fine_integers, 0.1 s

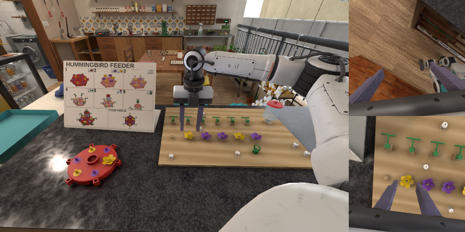R 451 -403 68, 0 1 -100, -67 -75 -1, 51. L 352 408 278, 0 0 -100, 0 -100 0, 128. Base. Head -40 34. Camera 137 -57 437, 63 -53 -56, -65 -76 0
45134,-40272,6801,-29290,11175,20,5060,35234,40831,27809,31407,24,24,12800,0,0,0,-7020,5985

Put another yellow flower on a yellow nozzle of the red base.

45104,-40296,6386,-29343,11154,20,5060,35239,40833,27805,31414,24,20,12800,-2,0,-1,-7004,5985
